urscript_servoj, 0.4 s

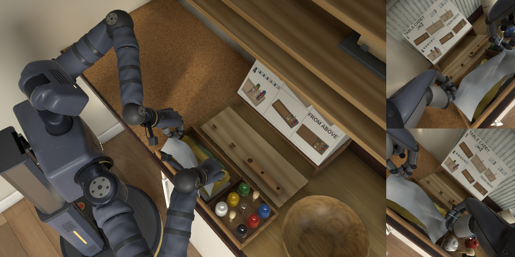R joints 99 97 -79 142 -94 70 -146, 370 -305 170, 2 3 -100, 97 24 3, 0, tips 16 43 122, 24 56 125, 6 54 123, -10 43 56, -22 42 51. L joints 117 0 -94 119 73 -87 114, 368 -113 170, 6 -4 -100, -99 14 -7, 0, tips 18 -43 122, 23 -57 125, 5 -49 123, -10 -43 56, -22 -42 51. Torso joints 696. Base. Camera 67 -691 1332, 27 42 -87, 84 -55 0
servoj([1.7286, 1.7008, -1.3796, 2.4785, -1.6475, 1.2157, -2.5445]) # right
rq_move(255) # right
set_thumb([0.016, 0.043, 0.122]) # right
set_index([0.024, 0.056, 0.125]) # right
set_middle([0.006, 0.054, 0.123]) # right
set_ring([-0.010, 0.043, 0.056]) # right
set_little([-0.022, 0.042, 0.051]) # right
servoj([2.0428, -0.0032, -1.6417, 2.0770, 1.2765, -1.5230, 1.9904]) # left
rq_move(255) # left
set_thumb([0.018, -0.043, 0.122]) # left
set_index([0.023, -0.057, 0.125]) # left
set_middle([0.005, -0.049, 0.123]) # left
set_ring([-0.010, -0.043, 0.056]) # left
set_little([-0.022, -0.042, 0.051]) # left
set_torso([0.696])
set_base([0.000, 0.000, 0.0000])

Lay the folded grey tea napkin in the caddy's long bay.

servoj([1.6802, 1.7086, -1.4202, 2.4919, -1.7154, 1.1696, -2.5236]) # right
set_thumb([0.018, 0.061, 0.114]) # right
set_index([0.021, 0.044, 0.120]) # right
set_middle([0.005, 0.046, 0.119]) # right
set_ring([-0.011, 0.043, 0.056]) # right
set_little([-0.021, 0.041, 0.051]) # right
servoj([2.0070, -0.0037, -1.6866, 2.0896, 1.2165, -1.4950, 1.9956]) # left
set_thumb([0.018, -0.061, 0.114]) # left
set_index([0.021, -0.044, 0.120]) # left
set_middle([0.005, -0.045, 0.120]) # left
set_ring([-0.010, -0.042, 0.056]) # left
set_little([-0.021, -0.041, 0.051]) # left
set_base([0.000, 0.000, -0.0002])
